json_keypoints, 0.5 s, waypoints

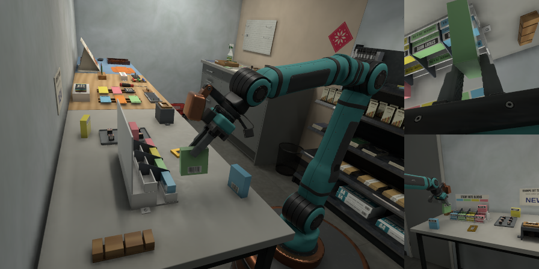R 623 92 153, 61 0 -79, 9 99 7, 24. Base. Camera 832 675 453, -34 -86 -38, -94 32 11
{"arm": {"points": [550.5, 91.5, 248.6, 621.6, 70.2, 151.8, 625.4, 113.5, 154.8]}, "base": [0.0, 0.0, 0.000]}

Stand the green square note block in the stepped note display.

{"arm": {"points": [635.3, 70.1, 269.8, 680.0, 14.8, 171.3, 705.3, 42.5, 174.4]}}
